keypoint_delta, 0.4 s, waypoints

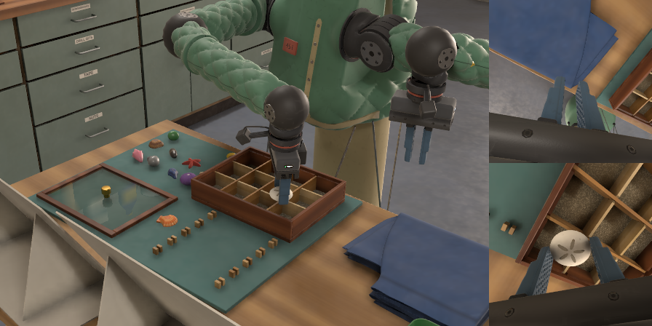R 79 728 1222, -2 99 14, -11 -14 98, 48. L 328 592 1122, 0 100 0, -92 0 40, 16. Base. Camera 822, 0 48 88, 100 0 0

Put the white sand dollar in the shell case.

R508500483498499506502501495 L499499501 B500500500
